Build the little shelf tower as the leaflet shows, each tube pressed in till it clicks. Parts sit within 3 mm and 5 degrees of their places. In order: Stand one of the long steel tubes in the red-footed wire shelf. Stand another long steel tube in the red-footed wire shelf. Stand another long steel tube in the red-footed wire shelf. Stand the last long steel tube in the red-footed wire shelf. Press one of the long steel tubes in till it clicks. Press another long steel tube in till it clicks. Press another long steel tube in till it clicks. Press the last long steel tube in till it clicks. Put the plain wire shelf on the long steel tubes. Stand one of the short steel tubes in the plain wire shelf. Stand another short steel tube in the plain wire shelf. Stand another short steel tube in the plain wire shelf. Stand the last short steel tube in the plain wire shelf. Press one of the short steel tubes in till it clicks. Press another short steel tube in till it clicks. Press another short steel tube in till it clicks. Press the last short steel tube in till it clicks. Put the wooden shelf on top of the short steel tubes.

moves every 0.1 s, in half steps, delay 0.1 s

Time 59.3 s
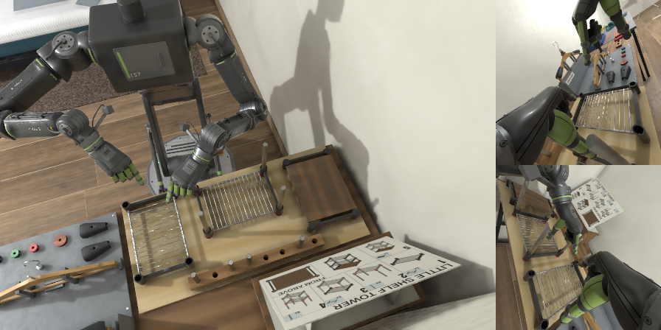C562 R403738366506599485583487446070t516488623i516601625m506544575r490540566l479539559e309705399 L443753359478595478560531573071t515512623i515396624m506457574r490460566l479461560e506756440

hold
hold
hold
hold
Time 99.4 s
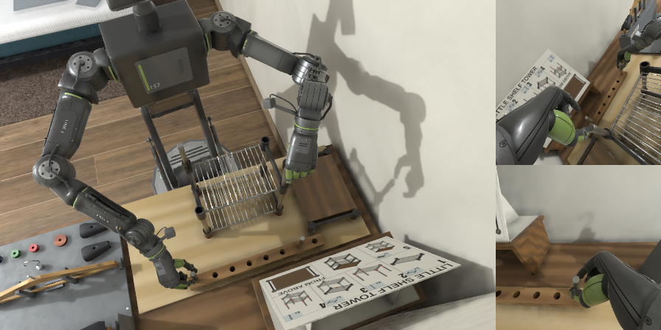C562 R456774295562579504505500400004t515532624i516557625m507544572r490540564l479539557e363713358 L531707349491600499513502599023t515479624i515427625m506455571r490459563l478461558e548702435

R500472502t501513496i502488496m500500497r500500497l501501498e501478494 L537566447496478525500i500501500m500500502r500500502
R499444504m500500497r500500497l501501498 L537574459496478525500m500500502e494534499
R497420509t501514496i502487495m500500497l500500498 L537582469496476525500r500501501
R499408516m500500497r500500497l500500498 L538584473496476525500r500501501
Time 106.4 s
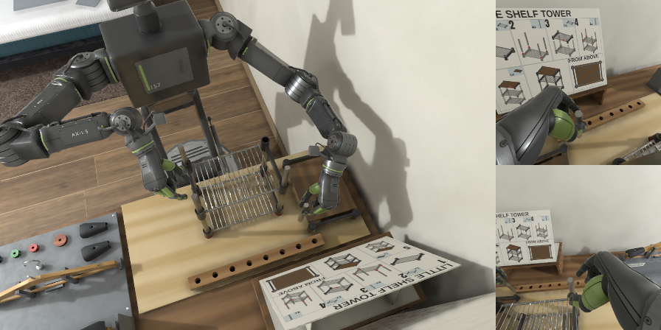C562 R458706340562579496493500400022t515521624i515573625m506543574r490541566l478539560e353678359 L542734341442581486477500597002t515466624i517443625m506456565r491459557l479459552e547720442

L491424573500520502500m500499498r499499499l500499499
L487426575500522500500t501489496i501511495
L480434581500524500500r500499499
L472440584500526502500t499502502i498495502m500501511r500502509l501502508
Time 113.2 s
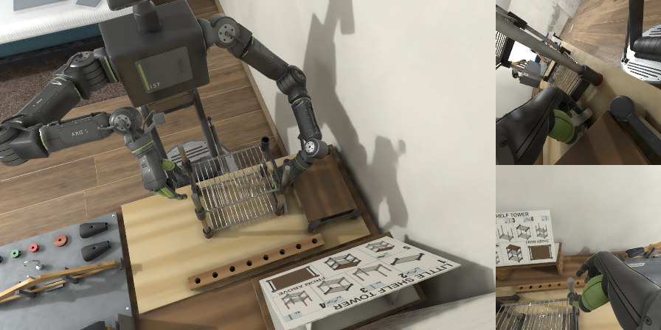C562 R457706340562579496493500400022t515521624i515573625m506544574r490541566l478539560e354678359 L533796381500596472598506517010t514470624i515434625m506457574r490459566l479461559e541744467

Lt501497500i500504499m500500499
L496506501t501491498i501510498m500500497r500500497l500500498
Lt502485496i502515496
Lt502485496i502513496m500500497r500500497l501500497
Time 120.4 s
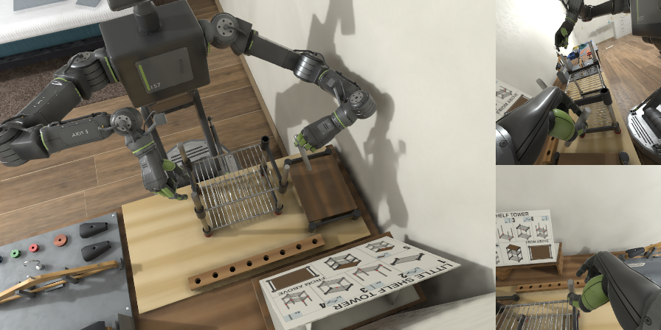C562 R458707340562579496493500400022t515521624i515573625m506544574r490541566l478539560e354678359 L542729391461592509576527559005t517468624i516441626m507454562r490457556l478458551e554720461

L481464506515488518500
L479466506515488518500
L477470508515488516500t499488496
L475472509517488515500
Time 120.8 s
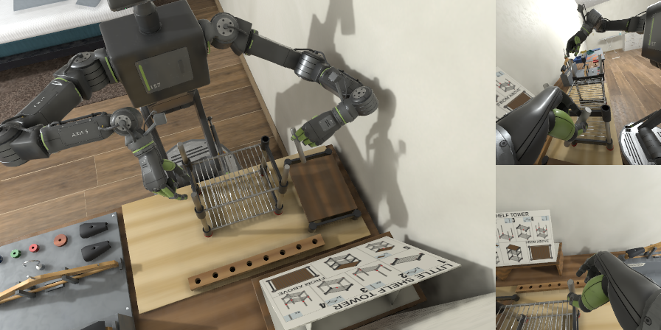C562 R458706340562579496493500400022t515521624i515573625m506544574r490541566l478539560e354678359 L539722392449585515568529567005t516468624i516441626m507454562r490457556l478458551e554719461

L473474509517488517500
L471474507515488518500t500489497i502511497
L469478508515490518500t501489497
L467480508517490517500
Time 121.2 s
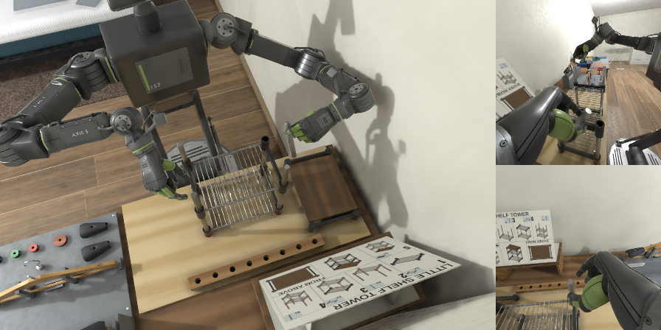C562 R458706340562579496493500400022t515521624i515573625m506544574r490541566l478539560e354678359 L532716394436574520557528578005t515467624i516441626m507454562r490457556l478458551e554720464

L467480510517488517500
L465480510515488518500
L465482510515490518500
L463484509517490517500
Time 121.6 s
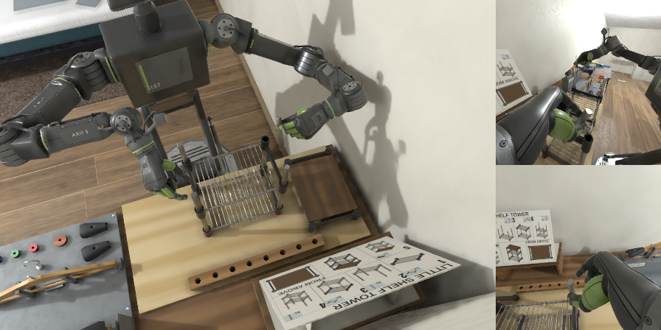C562 R458706340562579496493500400022t515521624i515573625m506544574r490541566l478539560e354678359 L524711395425562523546525585005t514467624i516441626m507454562r490457556l478458551e554722469

L465486508515490516500
L471488507513492514500
L481490506508494511500
L491494504
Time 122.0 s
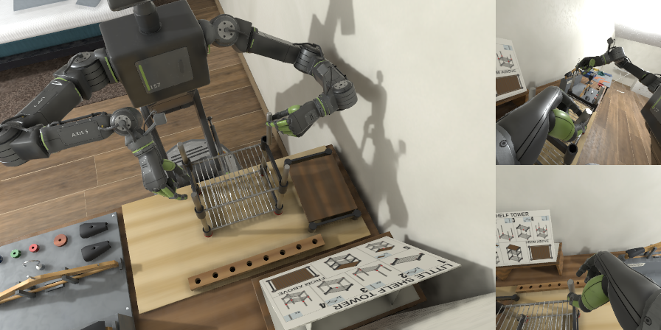C562 R458706340562579496493500400022t515521624i515573625m506544574r490541566l478539560e354678359 L518709396417551524539521590005t514467624i516441626m507454562r490457556l478458551e554722473

L496498503
hold
hold
Lt503489497
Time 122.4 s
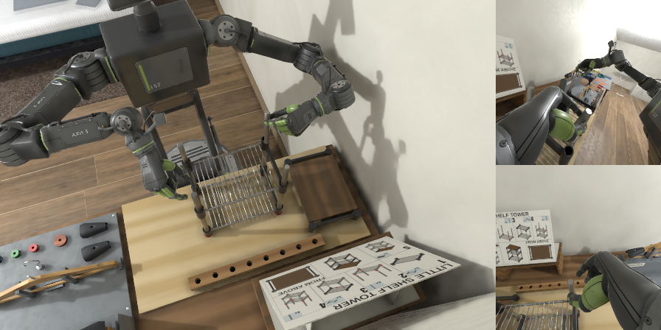C562 R458706340562579496493500400022t515521624i515573625m506544574r490541566l478539560e354678359 L517708397416549523537520591005t514467624i516441626m507454562r490457556l478458551e554723474

L496498503
L494498503
hold
hold
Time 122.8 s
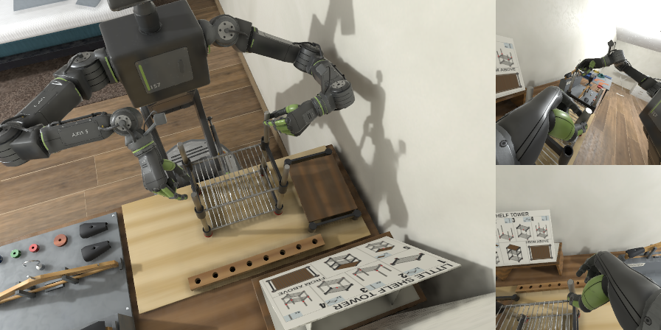C562 R458706340562579496493500400022t515521624i515573625m506544574r490541566l478539560e354678359 L517708397416549524537520591005t516468624i516441626m507454562r490457556l478458551e554723474

hold
Ll501501502
hold
hold
Ll501502501
hold
Ll501502501
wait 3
L498500502504500499500
L498502502508500501500
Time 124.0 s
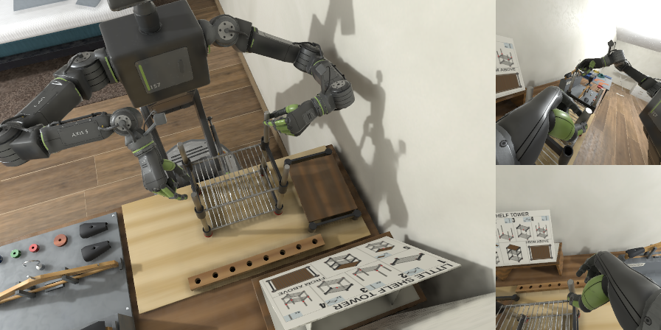C562 R458706340562579496493500400022t515521624i515573625m506544574r490541566l478539560e354678359 L517708397416549524537520591005t516468624i516441626m507454562r490457556l479462553e554723474

L498502502510500500500
L498500502510500500500
L498500502511500502500
L498502502509500503500
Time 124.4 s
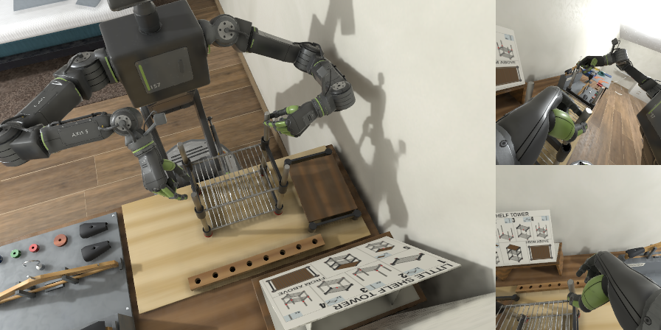C562 R458706340562579496493500400022t515521624i515573625m506544574r490541566l478539560e354678359 L517709397415545528537512592005t516468624i516441626m507454562r490457556l479462553e554722473

L498502502508500501500
L498500502508500501500
hold
L498498500
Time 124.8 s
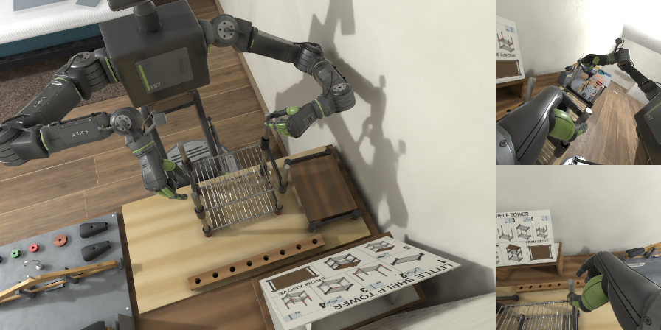C562 R458706340562579496493500400022t515521624i515573625m506544574r490541566l478539560e354678359 L518710397415543530537508593005t516468624i516441626m507454562r490457556l479462553e554722473

hold
hold
L496500503
L496504503
L497506505
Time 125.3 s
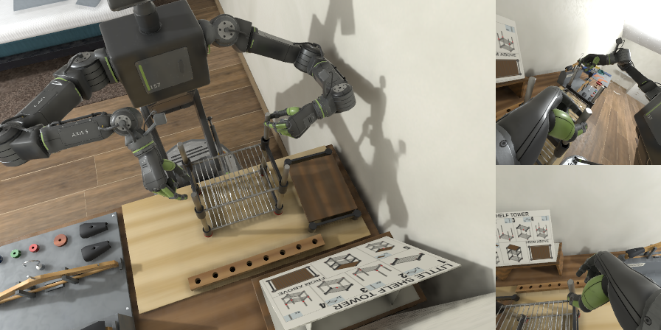C562 R458706340562579496493500400022t515521624i515573625m506544574r490541566l478539560e354678359 L518710397415543530537508593005t516468624i516441626m507454562r490457556l479462553e554722473

L497510505
L498512502e501498504
L498512500
L498508500
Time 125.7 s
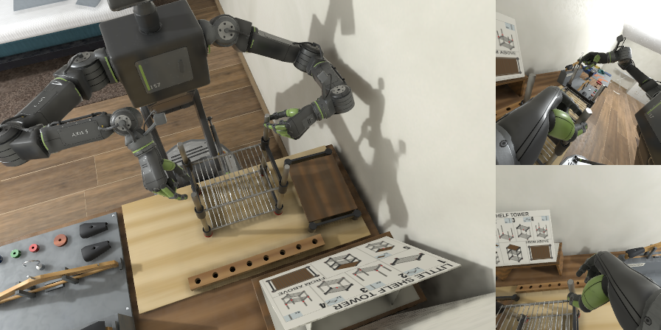C562 R458706340562579496493500400022t515521624i515573625m506544574r490541566l478539560e354678359 L518713398415543530537508593005t516468624i516441626m507454562r490457556l479462553e554722474

hold
hold
L496496503
R496496501 L496498503t501492498i501508498
R493488495494492503500 L496510501t500497499i500503499
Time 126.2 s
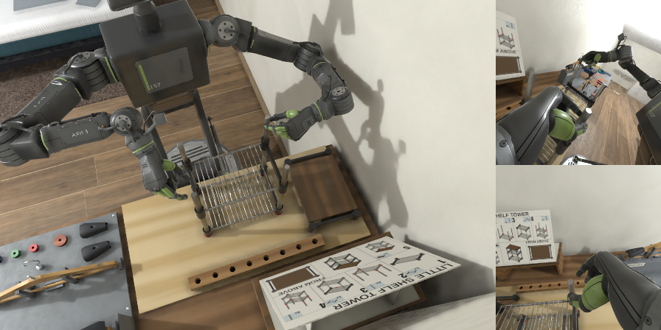C562 R458706340562579496493500400022t515521624i515573625m506544574r490541566l478539560e353678359 L518714398415543530537508593005t516468624i516441626m507454562r490457556l479462553e554722475

R492478487487484506500 L496520501t500501500i500499500
R489470482483480507500 L496516501t500503500i500497500
R486464478481476509500 L500502500t501505500i500495500
R488466480479474510500 L515480493t500514500i499485499m500502504r500502503l500500502
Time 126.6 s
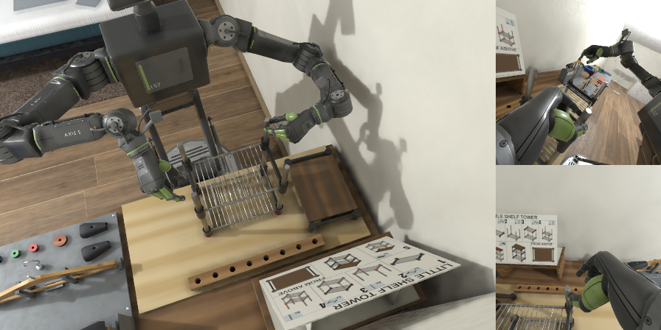C562 R456701336557582495509488401022t515521624i515573625m506544574r490541566l478539560e349677361 L518717397415543530537508593010t515471624i516438626m507454562r490457556l479462553e554723475

R491468481477472510500 L532462486500500498500t500509500i499489499m500503505r500501503l500499504
R495472483476472512500 L533446478493500493500t499505500m500501505r500502506
R497474484476474512500 L519436470486500488500i500499500m500500506r500501503l500500502
R498480488477474510500 L498438468477500484500m500500506l500500502
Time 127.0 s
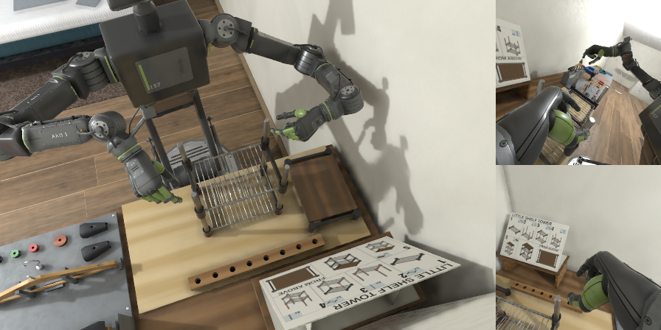C562 R455696332552585492528475407022t515521624i515573625m506544574r490541566l478539560e347677362 L524709394416547528537510592023t515479624i515427625m507457567r490458560l479461557e554721469

R501484492477472510500 L480448469472500479500i500501500m500500506r500502503l500500502
R506490497476474512500e500492502 L478464467469500477500
R510496500476474512500 L485478464469500477500r500501503
R517504505476474512500 L493490463470502479500r500500502l500500501
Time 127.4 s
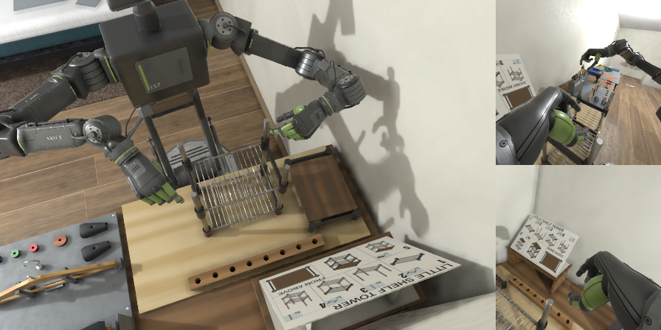C562 R456693330546588487548462421022t515521624i515573625m506544574r490541566l478539560e346676363 L522700385425564517540523589022t515479625i515427626m507457574r490461564l479461559e554717460

R524512510476476512500 L499496460470504479500
R531522517476476512500 L500500457470504479500r500499501
R534532522476478512500 L500502457472502479500
R535534526479482510500 L498504458471502477500
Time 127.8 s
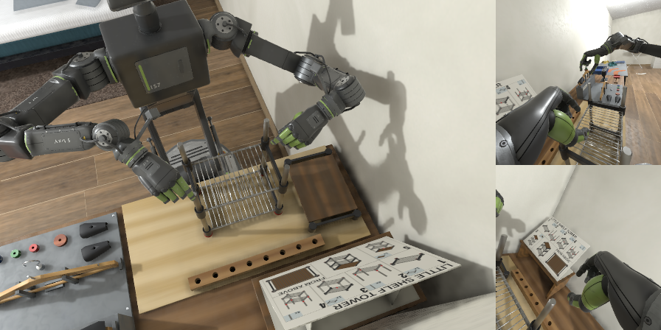C562 R463698333540589477567455442022t515521624i515573625m506544574r490541566l478539560e350677361 L522700374439580501548535580022t515479625i515428626m507456574r490460565l478461560e552715451

R529528523485488507500 L501506459469504477500
R515516514492494503500 L503508459470504479500
L503508459470504479500e493498481
L501508459472504479500
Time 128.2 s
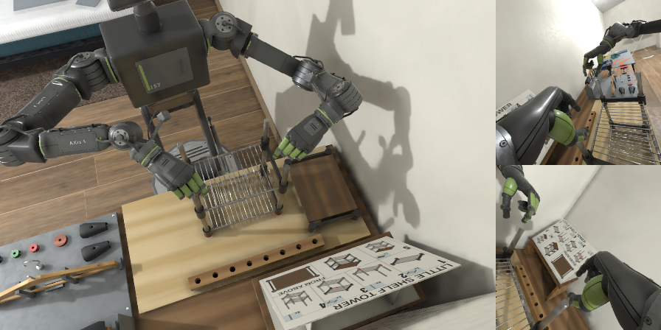C562 R467702335539588473572453449022t515521624i515573625m506544574r490541566l478539560e353678359 L524703363454587484557543570022t515479625i515428626m507456574r490460566l478461560e550715446

R496498503 L501510461472504479500
L503510469477502484500
L502506477483502487500
L500502488490502492500
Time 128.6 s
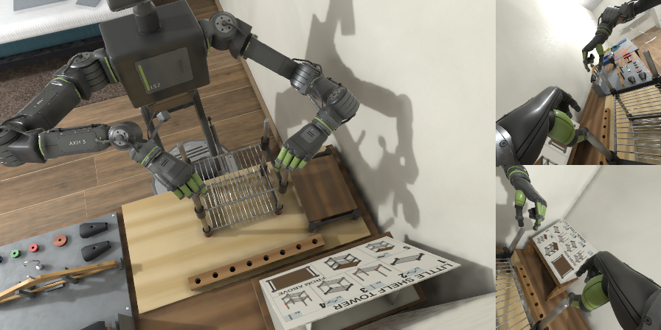C562 R467702336539588473572453449022t515521624i515573625m506544574r490541566l478539560e353678359 L526705356465589470565546561021t515478624i515428626m507456574r490460566l478461560e549716443

hold
hold
hold
hold
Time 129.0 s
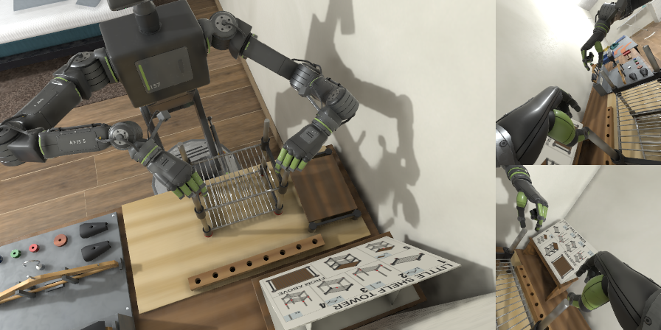C562 R467702336539588473572453449022t515521624i515573625m506544574r490541566l478539560e353678359 L526705355467589468565546560022t517479624i515428626m507456574r490460566l478461560e549716443

Lt497500500
R498500500 L498502500
hold
Lt497501500
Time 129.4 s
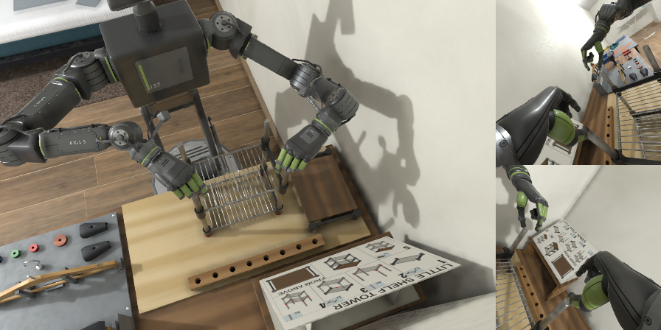C562 R467703336539588473572453449022t515521624i515573625m506544574r490541566l478539560e353678359 L526705355467589468565546560021t516478624i515428626m507456574r490460566l478461560e549716443

Lt497501500
hold
Lt497501500
Rt515505501i500509501m500499504r500499501 Lt497501500
Rt540526493i500533497m499509530r500498514l500500504
Rt551547477i506557483m497551551r497523546l497508530 Lt497501500
Rt537562461i507555476m498597532r492575549l488543544
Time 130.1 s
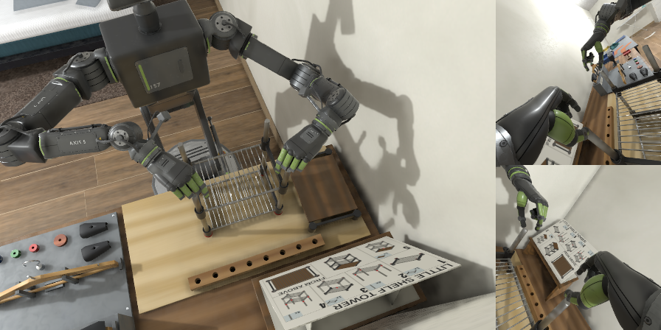C562 R467703336539588473572453449021t542533623i515593625m505545592r490538574l479539562e353678359 L526705355467589468565546560022t515479624i515428626m507456574r490460566l478461560e549716442

Rt503563454i509537476m500597501r493605515l481574527
Rt487542468i507517486m501560480l481572500
Rt488519485i505507493m501519486l494542485
Rt492505498i503503496m500509491r500508491l499517487
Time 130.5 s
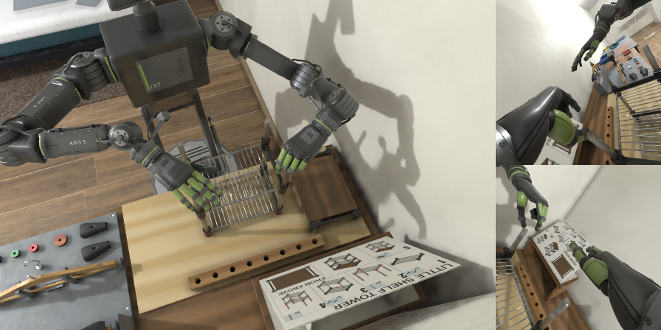C562 R467703335539588473572453449028t560601575i525642599m504647609r483641603l459612595e353678359 L526705355467589468565546560022t515479624i515428626m507456574r490460566l478461560e549716442

Rl501507493 Lt501500500
Ri500499500r500502498 Lt513494500i500489500m499501504r500500502
Ri500499500l500502498 Lt539475493i501466496m498491530r499500519l501501506
Ri500503496 Lt550455478i507443483m496449551r496477546l497492530
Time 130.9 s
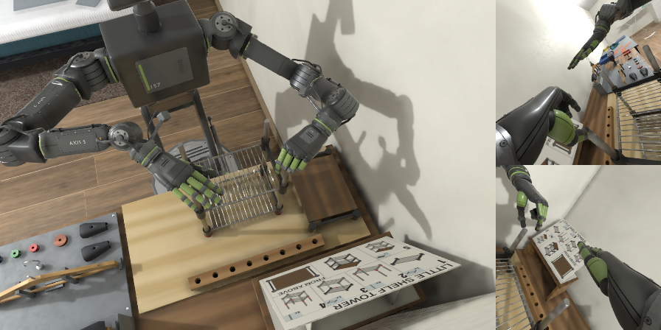C562 R467703336539588473572453449028t556604575i526639602m504653602r482645597l460622586e353678359 L526705355467589468565546560021t523476625i515422626m506457577r490460567l478461560e549716443

Rr500500499 Lt539440462i508444474m498404533r493427548l487457544
Rr500501498 Lt504437455i509463477m500404502r493399515l478424524
Lt488457467i506484486r496418487l482425497
Rr500501498 Lt489481485i504494493m501481487l493455482
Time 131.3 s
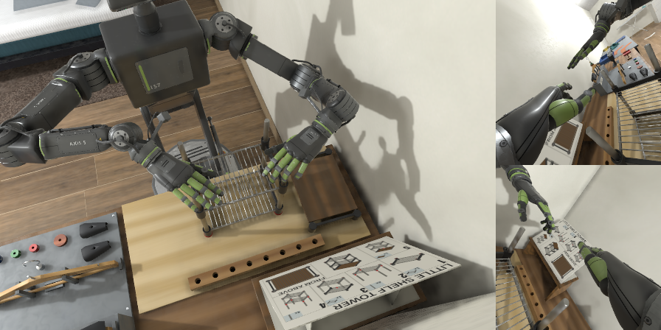C562 R467703335539588473572453449028t556604575i526640601m504653602r483644599l460623585e353678359 L526705354466589469565546560035t572417589i523363604m503372621r484396621l465424605e549716443

Lt491495499m500490490r500489489l501489491
Lt497499501i501498498l502496496
R502510500500496500500 L490516500t497499501l501497496
R506524501500490500500 L477540498500504500500t498499499r500499499
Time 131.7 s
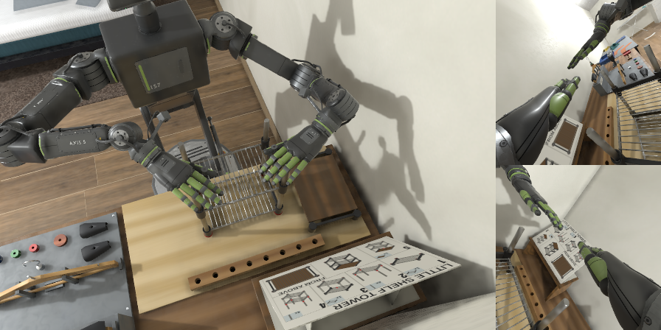C562 R467703335539588473572453449028t556604575i526640601m504653602r483642601l460623585e353679359 L526705355466589468565546560030t557397575i527356596m504347602r483356598l460379588e548717443

R514542501500484500500e505518495 L467566496498508502500t499499500
R518556501500478500500e509520494 L462584495498508502500t499499499
R520566500500478500500 L473582497
R518568501500480500500 L488566500500502500500
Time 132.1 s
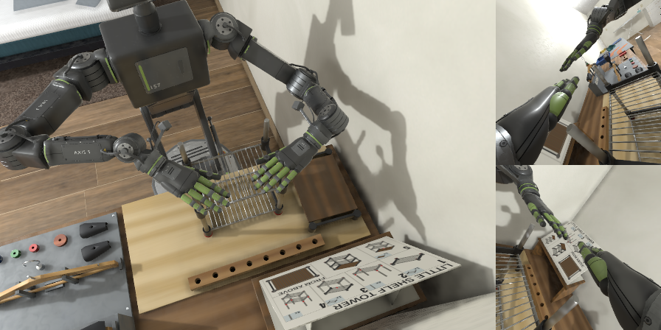C562 R470712335541588478578453458028t556604575i526640601m504654602r483642601l460623585e354682358 L520719353464588470567547557030t556396575i527356597m504347602r483355597l460378585e546724444

R511564502500486500500 L496552503
R502554502 L498540502t501501500
R498542502 L498536502
R500532502 L498550502t500501500
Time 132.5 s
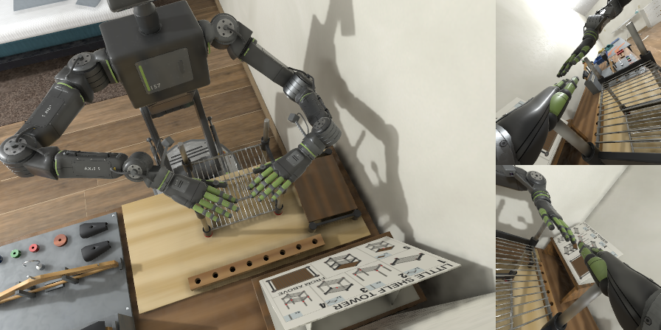C562 R473727336543589482582454466028t556604575i526640601m504654602r483642601l460622585e356691357 L518730353464588469568547556030t556396574i527356597m504347602r483355597l460378585e544730446

R502528500 L498552500t500499500
R504526497
R504528497 L496532501e497510509
R504538497 L496506501
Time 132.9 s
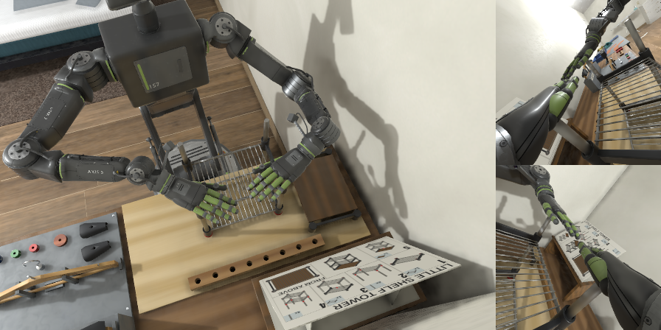C562 R473731336544588482582453467028t556604575i526640601m504654602r483642601l460622585e356694357 L519730353466589469569545557030t556396574i527356597m504347602r483355597l460378585e545729446

R502546498 L495476505
R500556498 L492444512
R500558498 L489442539496498503500
L481470573
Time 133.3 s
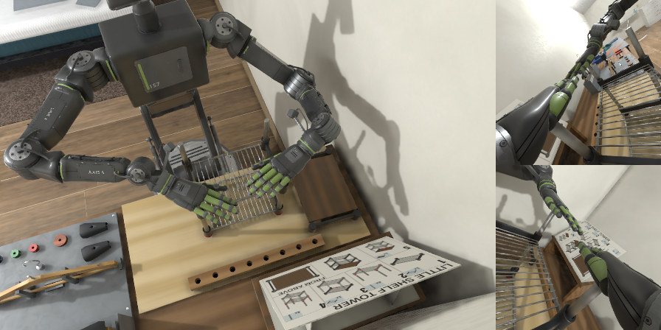C562 R473732336543588481582453467028t556604575i526640601m504654602r483642601l460622585e356694357 L517722356465589470568546557029t556396574i527356597m504347602r483355597l460378585e547727448

R502540498 L476492592500498502500
R502514498 L475498596500498502500
R504480499e496488501 L473500596500498502500e523490606
R502446502e496464503 L471500599500498502500e517482609
